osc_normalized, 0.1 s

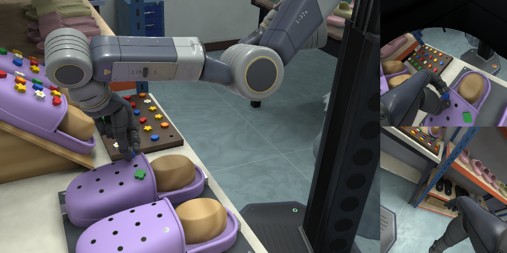R 139 -287 12, 0 0 -100, 100 0 0, 96, tips 15 -12 123, 21 106 124, 4 106 125, -13 107 122, -28 104 102. L 510 303 98, -20 20 -96, 14 97 17, 16, tips 15 -31 124, 24 -62 125, 6 -62 125, -10 -41 61, -21 -40 55. Base. Camera 456 934 523, -8 -86 -51, -100 9 1

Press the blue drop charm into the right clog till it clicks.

[0.000, 0.000, 0.000, 0.000, 0.000, 0.000, -1.00, 0.000, 0.000, 0.000, 0.000, 0.000, 0.000, 0.000, 0.000, 0.000, 0.000, 0.000, 0.000, 0.000, 0.000, 0.000, 0.000, 0.000, 0.000, 0.000, 0.000, 0.000, 0.60, 0.000, 0.000, 0.000, 0.000, 0.000, 0.000, 0.000, 0.000, 0.000, 0.000, 0.000, 0.006, -0.002, 0.000, 0.012, 0.000, 0.000, 0.000]
